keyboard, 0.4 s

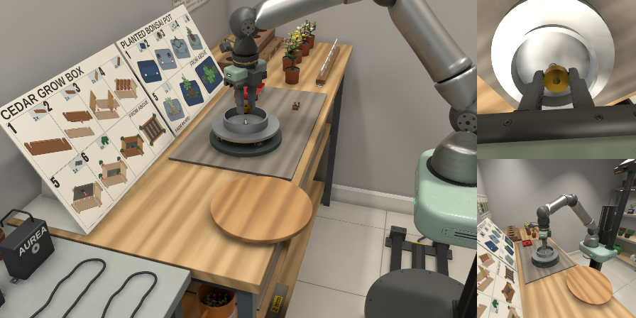R 11 532 1098, 0 100 0, 74 0 68, 30. Base. Camera 636, -1 53 84, 100 2 0

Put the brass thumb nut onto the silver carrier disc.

> a1 f12 s4 x30
